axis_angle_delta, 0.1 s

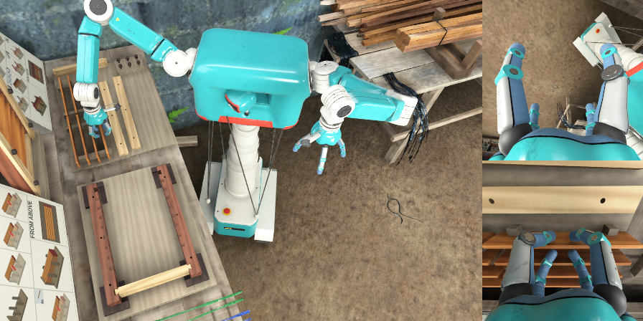R 210 -572 59, 0 0 -100, 96 -29 0, 31, tips 0 -23 123, 23 0 123, 0 22 123, -22 0 123. L 415 237 344, 0 0 -100, 0 -100 0, 126, tips 0 73 123, 73 0 123, 0 -73 123, -73 0 123. Base. Camera 1142 13 1253, -59 -1 -81, -10 99 6

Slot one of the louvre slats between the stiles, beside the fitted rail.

right position: -0.1 0.0 -0.4; rotation: -0.92 -0.19 0.35 0.1; gripper: 3.2; thumb: 0.0 0.0 0.0; index: 0.0 0.0 0.0; middle: 0.0 0.0 0.0; ring: 0.0 0.0 0.0
left position: 0.0 0.0 0.0
base: 0.0 0.0 0.0
